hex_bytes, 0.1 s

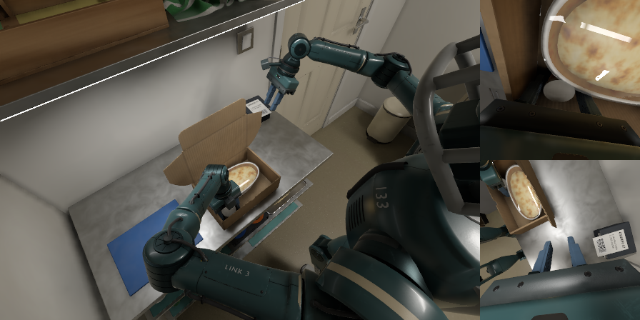R 101 539 643, -34 93 -16, -45 -1 89, 30. L -54 764 320, 14 98 -15, 77 -1 64, 62. Base. Camera 788, -2 81 59, 100 2 0

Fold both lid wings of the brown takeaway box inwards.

800800800800800800B917F68017CE8008008006FB800800800
